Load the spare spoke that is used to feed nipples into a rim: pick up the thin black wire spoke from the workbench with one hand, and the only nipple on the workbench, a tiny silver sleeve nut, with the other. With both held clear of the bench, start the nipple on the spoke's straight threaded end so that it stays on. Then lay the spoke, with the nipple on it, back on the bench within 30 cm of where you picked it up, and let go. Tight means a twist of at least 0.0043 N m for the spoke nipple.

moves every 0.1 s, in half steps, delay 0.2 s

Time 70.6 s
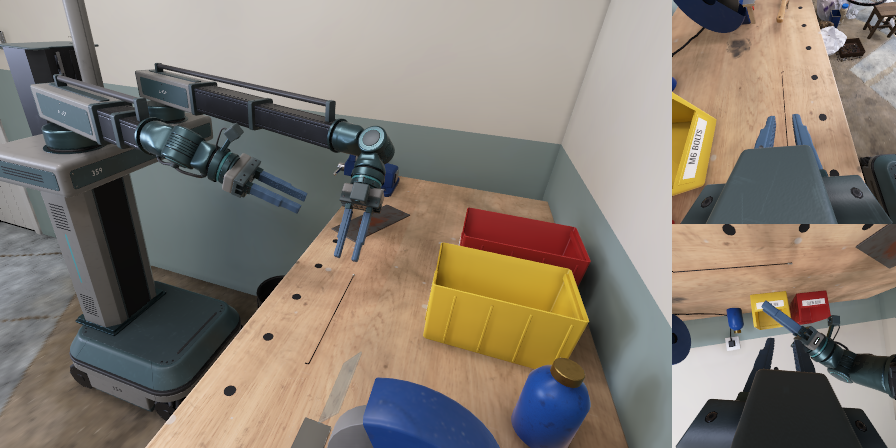C529 R486580417592535484525477594028e409558443 L509603404476570433406500533024e504558462

hold
hold
hold
hold
hold
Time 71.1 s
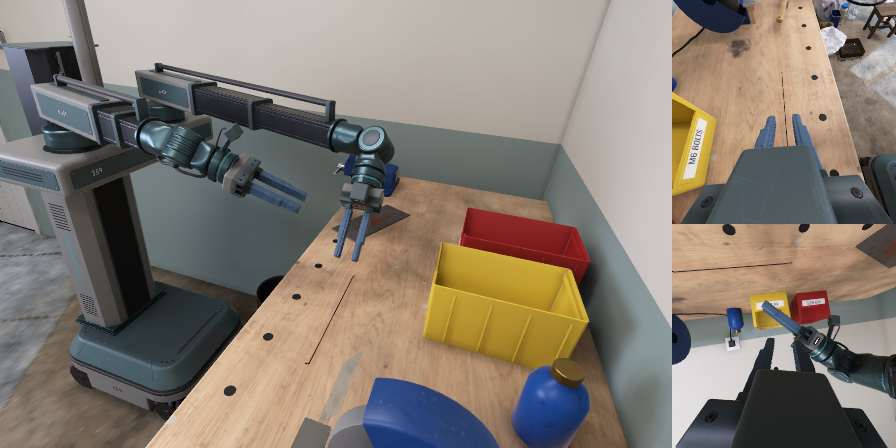C529 R486580417592535484525477594028e409558443 L509603404476570433406500533024e504558462

done
